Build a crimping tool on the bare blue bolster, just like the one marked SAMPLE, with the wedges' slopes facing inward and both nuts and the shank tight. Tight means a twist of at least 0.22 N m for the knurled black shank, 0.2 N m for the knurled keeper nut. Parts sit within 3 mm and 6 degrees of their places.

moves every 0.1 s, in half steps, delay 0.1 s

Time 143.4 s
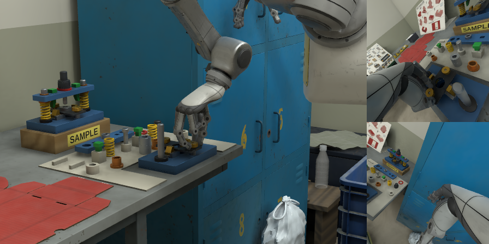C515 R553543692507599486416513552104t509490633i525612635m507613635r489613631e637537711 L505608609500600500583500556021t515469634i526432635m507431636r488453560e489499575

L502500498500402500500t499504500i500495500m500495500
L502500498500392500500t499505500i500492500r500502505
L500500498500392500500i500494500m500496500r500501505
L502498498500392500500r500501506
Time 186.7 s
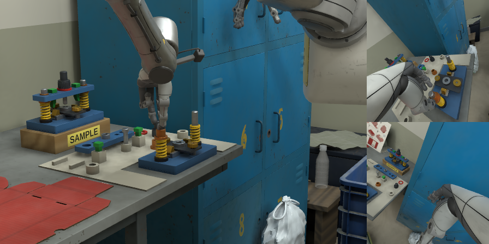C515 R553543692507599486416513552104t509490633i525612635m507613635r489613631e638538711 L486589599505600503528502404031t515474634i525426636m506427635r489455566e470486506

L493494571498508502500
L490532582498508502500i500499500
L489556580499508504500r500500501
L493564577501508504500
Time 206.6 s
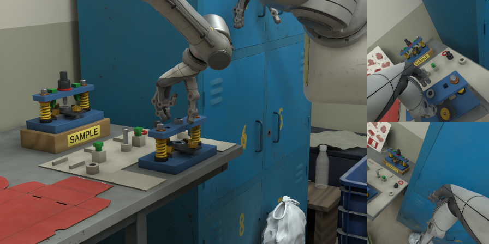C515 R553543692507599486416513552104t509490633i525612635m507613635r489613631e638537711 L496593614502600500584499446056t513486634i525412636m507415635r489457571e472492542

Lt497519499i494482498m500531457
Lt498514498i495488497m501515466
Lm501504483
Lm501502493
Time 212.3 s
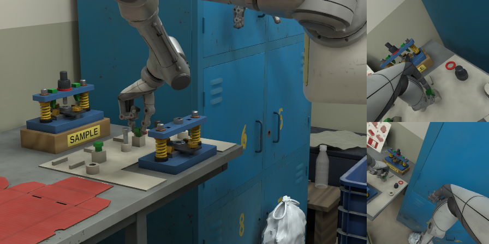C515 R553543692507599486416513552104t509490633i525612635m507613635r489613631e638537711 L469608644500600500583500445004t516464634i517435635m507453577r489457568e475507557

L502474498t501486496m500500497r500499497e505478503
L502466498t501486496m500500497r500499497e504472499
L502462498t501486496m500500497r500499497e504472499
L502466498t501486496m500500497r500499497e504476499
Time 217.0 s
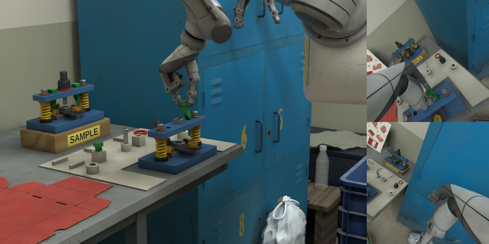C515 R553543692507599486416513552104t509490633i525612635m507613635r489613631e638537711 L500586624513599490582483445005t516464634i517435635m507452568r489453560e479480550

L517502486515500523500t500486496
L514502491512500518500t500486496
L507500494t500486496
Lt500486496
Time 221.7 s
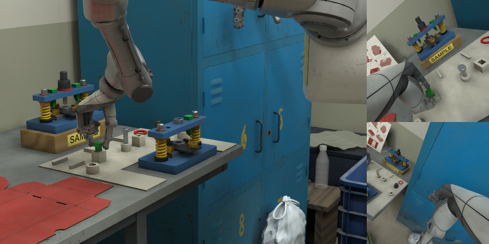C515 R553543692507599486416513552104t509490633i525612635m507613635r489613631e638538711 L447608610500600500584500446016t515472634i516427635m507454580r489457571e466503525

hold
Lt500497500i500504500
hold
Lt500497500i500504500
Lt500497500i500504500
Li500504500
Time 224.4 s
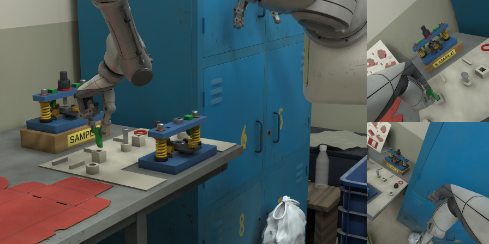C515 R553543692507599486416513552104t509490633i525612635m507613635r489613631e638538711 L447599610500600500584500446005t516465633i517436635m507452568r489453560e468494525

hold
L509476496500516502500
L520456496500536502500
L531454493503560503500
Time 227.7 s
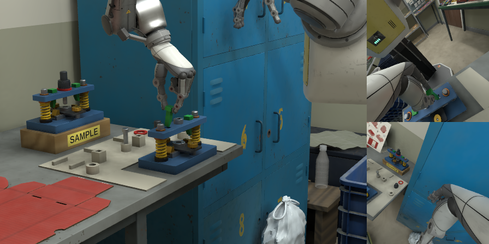C515 R553543692507599486416513552104t509490633i525612635m507613635r489613631e638537711 L492585604489599508417486553005t516465633i517436635m507452568r489453560e483476553

hold
L505498495
hold
L502500498499500496500
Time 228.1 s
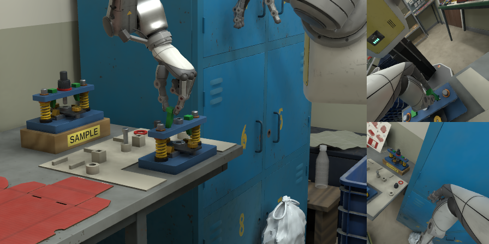C515 R553543692507599486416513552104t509490633i525612635m507613635r489613631e638537711 L492585604489599508417486554005t516465633i517436635m507452568r489453560e483476553

L498502500496500493500
L491504504488500484500
L486504509485500477500
L489502507490500482500
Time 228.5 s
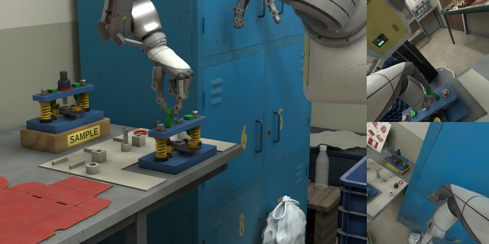C515 R553543692507599486416513552104t509490633i525612635m507613635r489613631e638537711 L491586605500600501416500554005t516464633i517436635m507452568r489453560e481483556

hold
hold
hold
L499510496
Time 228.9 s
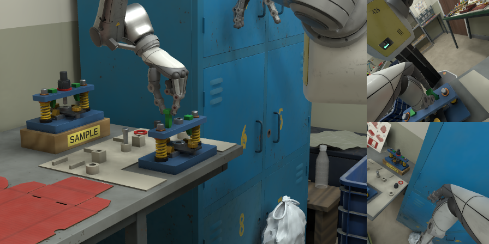C515 R553543692507599486416513552104t509490633i525612635m507613635r489613631e638537711 L491586605503600499416503554005t516465633i517436635m507452568r489453560e480485557

L497524495e485536497
L499534496e480548494
L501532496500500500500e488540501
L502518498e495524505
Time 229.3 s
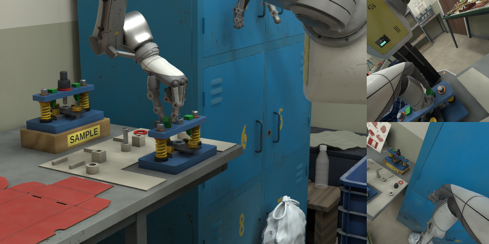C515 R553543692507599486416514552104t509490633i525612635m507613635r489613631e638537711 L490593604504600499416504554005t516465633i517436635m507452568r489453560e477492555

L502504498
hold
hold
L502500498t502491498i501510497
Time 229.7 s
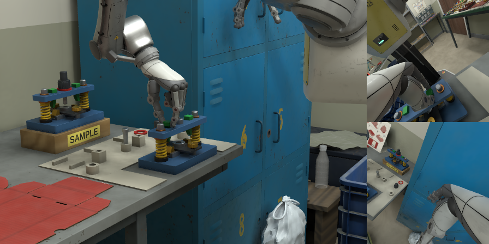C515 R553543692507599486416513552104t509490633i525612635m507613635r489613631e638537711 L490594604503600499416503554005t516464633i517436636m507452568r489453560e477493555

Lt501497499i501503499
Lt500501500i500499500
L502498498
L498480500500496500500t500501500i500499500
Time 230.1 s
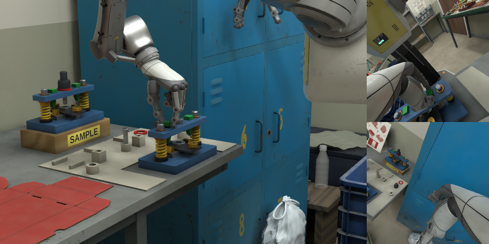C515 R553543692507599486416513552104t509490633i525612635m507613635r489613631e638537711 L490594604503600499416503554007t516466633i517434636m507452568r489453560e477493555

L493460508500488500500i500501500
L475458524500466502500t500502500i500498500m500500501
L456470543498442502500t499506501i499493500m500502504r500502505
L443494556498428502500m500501507r500501505
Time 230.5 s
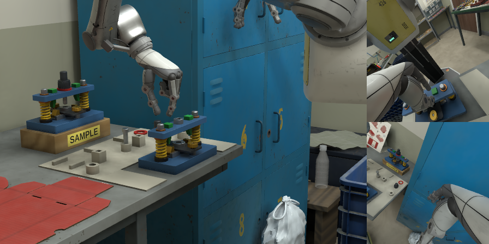C515 R553543692507599486416513552104t509490633i525612635m507613635r489613631e638537711 L486587609502600499407503538009t516467633i517433636m507452568r489453560e477491553

L438516561500420502500m500500504r500501506e487544497
L436526561501418504500t500501500m499500507r500501505e486550491
L438528561501418504500r500501505e483558487
L441530558503420503500m500500505r500502504
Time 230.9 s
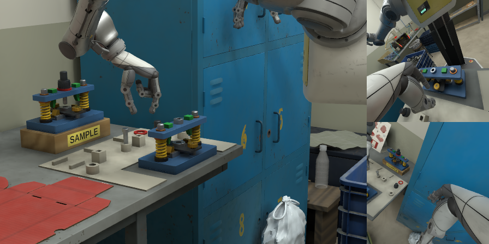C515 R553543692507599486416513552104t509490633i525612635m507613635r489613631e638537711 L471591624502600498404501472015t515472634i516426636m507454577r489455569e473502551

L448532553503428503500
L465536536503450503500m500499502
L480536519503472503500
L493522506
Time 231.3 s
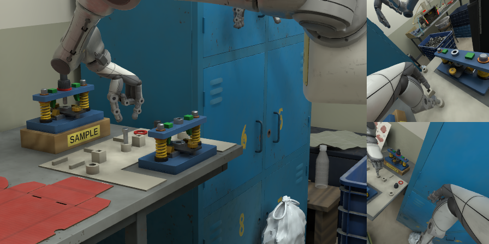C515 R553543692507599486416513552104t509490633i525612635m507613635r489613631e638538711 L462599633501600499421500438016t515471634i516426636m507453580r489457571e472510551

L500506500
L502500498502500502500
hold
hold
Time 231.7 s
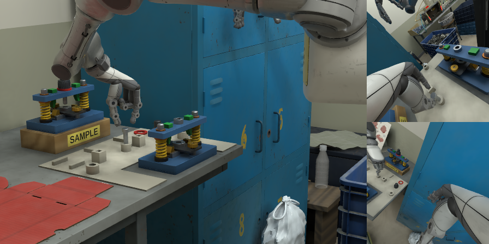C515 R553543692507599486416513552104t509490633i525612635m507613635r489613631e638538711 L462600633500600500422500437016t515471634i516426636m507453580r489457571e472510551

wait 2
L502510498
L501522496
L501524496
L502518498
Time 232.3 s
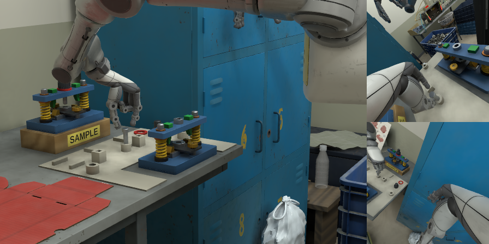C515 R553543692507599486416513552104t509490633i525612635m507613635r489613631e638537711 L462602633500600500422500437016t515471634i516426636m507453580r489457571e472512551

L503510497
hold
L502498498
Lt500499500i500503500
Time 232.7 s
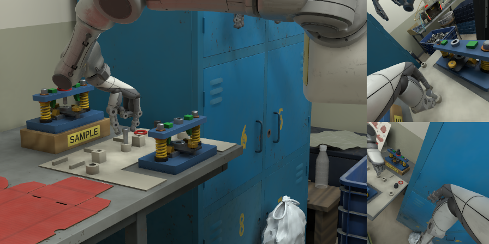C515 R553543692507599486416513552104t509490633i525612635m507613635r489613631e638537711 L462605633500600500422500437016t515471634i516426636m507453580r489457571e472514551

Lt501495500i500506500
Li500506500
Li500507499
Lt501496500i501507499
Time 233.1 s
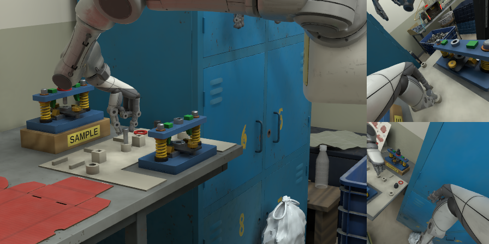C515 R553543692507599486416513552104t509490633i525612635m507613635r489613631e638537711 L462605633500600500422500437008t516467634i517433636m507453580r489457571e472515551

Li501506500
Lt500498499i500502499
Lt501493498i501507498m500500498r500500498
Lt501488496i502512495m500500496r500500497
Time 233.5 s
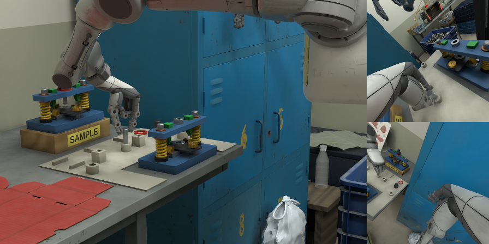C515 R553543692507599486416513552104t509490633i525612635m507613635r489613631e638537711 L462605633500600500422500437006t516466634i517436635m507453580r489457571e472515551

Lt501486496i502513496r500500497
L502496498t501486496i502513495m500500497r500500497
L502490498t501486496m500500497r500500497
L502480498t501486496m500500497r500500497
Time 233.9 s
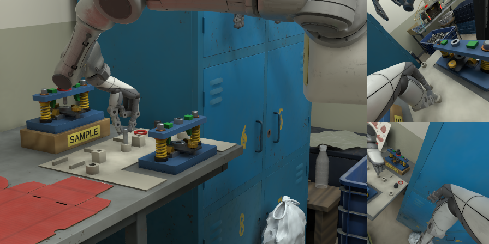C515 R553543692507599486416513552104t509490633i525612635m507613635r489613631e638537711 L462605633500600500422500437005t516466634i517437635m507452575r489457567e472514551

L503462497t501486496m500500497r500499497
L509444494t501486496i502512496m500500497r500499497
L523430485500496500500t501486496m500500497r500499497
L543426474500494500500t501486496m500500497r500499497
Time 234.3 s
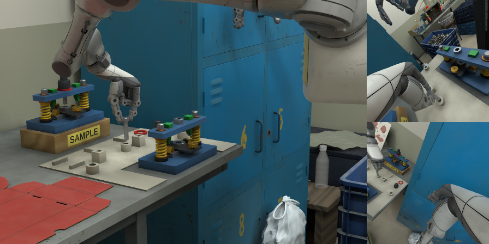C515 R553543692507599486416514552104t509490633i525612635m507613635r489613631e638537711 L463596632500600500422500437005t516466634i517437635m507452572r489456563e472508550

L566434463500494500500t501486496m500500497r500499498
L578444456500492500500t501486496m500500497r500499499
L584448453500492498500t501486496m500499498r500498499
L584450453500492498500t501486496
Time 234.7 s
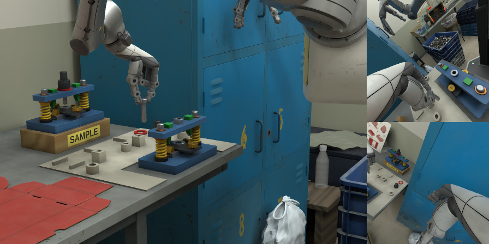C515 R553543692507599486416514552104t509490633i525612635m507613635r489613631e638538711 L477583625499600500426499433005t516465634i517436635m507452568r489454561e471491539

L584454453500492498500t501486496
L578462456500492498500t501486496
L556490467500494498500t501486496
L534518480t501486496
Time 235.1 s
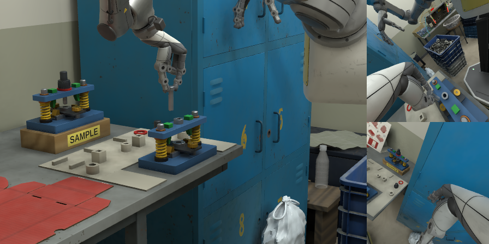C515 R553543692507599486416513552104t509490633i525612635m507613635r489613631e638538711 L494574615499600500430499428005t516465634i517436635m507451568r489453560e474477528

L514520491500498498500t501486496
Lt501486496
L502500498500500498500t501487496
Lt501487496
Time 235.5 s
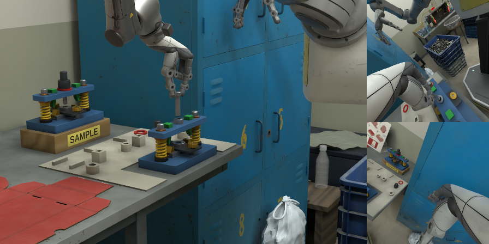C515 R553543692507599486416514552104t509490633i525612635m507613635r489613631e638537711 L496578614500600500431500427005t516465634i517436635m507451568r489453560e474478527

Lt501486496
Lt501486496
L502498498t501486496
Lt501487496
Lt501486496
hold
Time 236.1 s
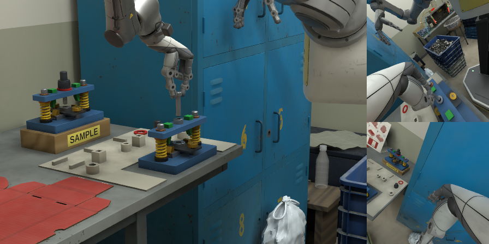C515 R553543692507599486416513552104t509490633i525612635m507613635r489613631e638537711 L496578614500600500431500428005t516465634i517436635m507451568r489453560e473478527

hold
L502504498
L502510500498500502500
L502512500
L502510500498500500500
hold
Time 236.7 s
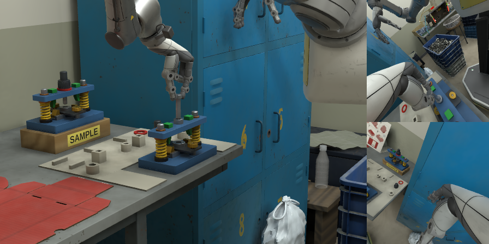C515 R553543692507599486416513552104t509490633i525612635m507613635r489613631e638537711 L496580614499600499431499428005t516465634i517436635m507451568r489453560e473479529

hold
hold
L503510497
L502524498
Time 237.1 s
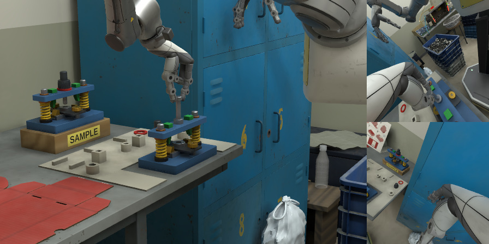C515 R553543692507599486416513552104t509490633i525612635m507613635r489613631e638537711 L496581614500600498431499428005t516465634i517436635m507451568r489453560e473480530

L502534498
L502538498
L502534498
L502526498
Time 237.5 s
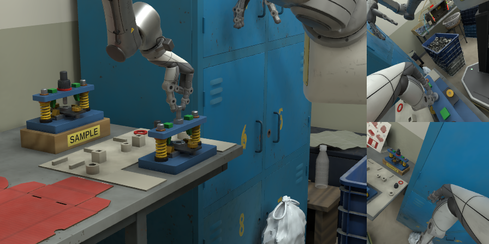C515 R553543692507599486416513552104t509490633i525612635m507613635r489613631e638537711 L496589614500600498431499428005t516465634i517436635m507451568r489453560e471486531

hold
L502502498
hold
hold
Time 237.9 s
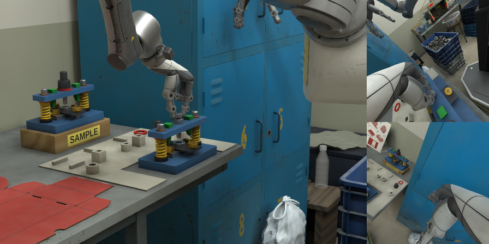C515 R553543692507599486416513552104t509490633i525612635m507613635r489613631e638538711 L496591614500600498431498428005t516465634i517436635m507451568r489453560e471487532

L502500498t501490497i501510497
Lt500497499i500503499
Lt500501500i500499500
hold
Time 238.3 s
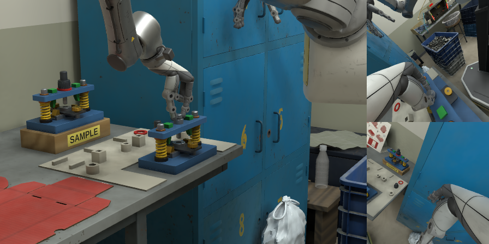C515 R553543692507599486416513552104t509490633i525612635m507613635r489613631e638537711 L496592614500600498431499428007t516466634i517435635m507451568r489453560e471488532

Lt500501500
Li500499500
L502490498t500503500i500497500
L502482498t499504500i499494500m500501503r500501503
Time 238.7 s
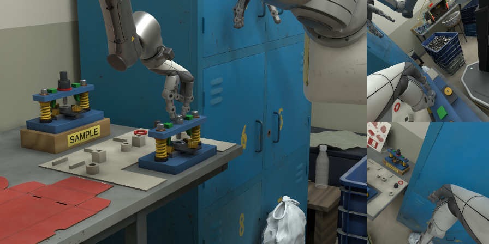C515 R553543692507599486416513552104t509490633i525612635m507613635r489613631e638537711 L496591614500600498431499428009t516468634i517433635m507451568r489453560e471487532

L502480498m500501504r500503507
L502482498m500501508r500503507
L502488498i500499500m500500505r500502507
Lm500499504
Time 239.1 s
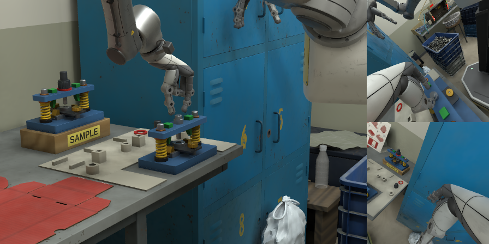C515 R553543692507599486416513552104t509490633i525612635m507613635r489613631e638537711 L496588614500600498431498427015t515471634i516428636m507453574r489456567e471485531

Lm500500502r500500503
Lm499500502
Lm499500502
Lt499504501i499494501m500500502
Lt497515502i499481502m500500502
Lt495529501i499470501m500500502
